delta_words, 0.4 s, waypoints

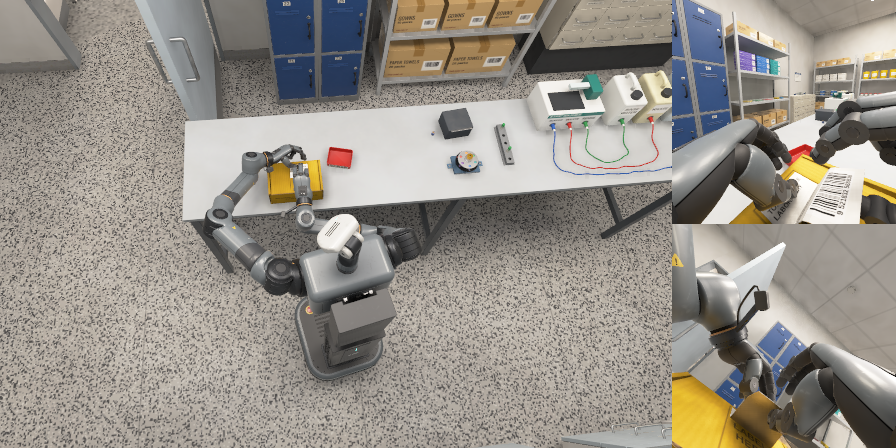R -101 1587 874, -4 50 87, -7 -87 50, 30, tips 17 20 123, 25 67 124, 6 67 125, -13 40 66. L -99 1629 945, 69 71 -10, -44 32 -84, 23, tips 18 -28 123, 25 -68 124, 6 -68 124, -13 -40 67. Base. Camera 2639, 3 93 38, 100 -3 0

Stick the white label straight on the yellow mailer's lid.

R left 1 down 1 away 3 tipaway 0 close 2t500503501i500500500m500500500r500500500 L left 1 down 10 away 1 tipaway 0 open 14t489514501i500500500m500500500r500500500 B500500500
